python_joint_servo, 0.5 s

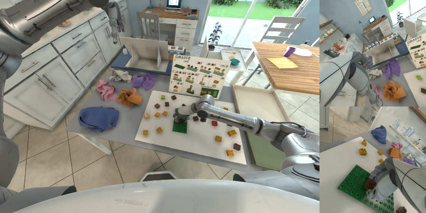R joints 27 53 -55 114 64 -49 -21, 505 -175 36, 0 0 -100, 27 96 0, 29, tips 15 27 134, 25 72 135, 7 73 135, -11 47 60. L joints 82 51 -50 108 64 -97 68, 688 141 515, 0 0 -100, -100 0 0, 104, tips 9 10 133, 25 -112 135, 6 -113 135, -11 -113 131. Torso joints 793. Base. Camera 129 -5 723, 59 -4 -80, -6 -100 0
right.servo_j([0.465, 0.917, -0.952, 1.989, 1.109, -0.849, -0.368])
right.gripper.move(0.029)
right.move_thumb(0.015, 0.027, 0.134)
right.move_index(0.025, 0.072, 0.135)
right.move_middle(0.007, 0.073, 0.135)
right.move_ring(-0.011, 0.047, 0.060)
left.servo_j([1.432, 0.890, -0.874, 1.891, 1.116, -1.697, 1.180])
left.gripper.move(0.104)
left.move_thumb(0.009, 0.010, 0.133)
left.move_index(0.025, -0.112, 0.135)
left.move_middle(0.006, -0.113, 0.135)
left.move_ring(-0.011, -0.113, 0.131)
torso.move(0.793)
base.move(0.000, 0.000, 0.000)

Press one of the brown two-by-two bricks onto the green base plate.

right.servo_j([0.482, 0.953, -0.939, 2.034, 1.146, -0.870, -0.368])
right.gripper.move(0.045)
right.move_thumb(0.014, 0.019, 0.134)
right.move_index(0.025, 0.082, 0.135)
right.move_middle(0.007, 0.082, 0.135)
right.move_ring(-0.011, 0.044, 0.066)
left.servo_j([1.433, 0.891, -0.873, 1.894, 1.117, -1.698, 1.182])
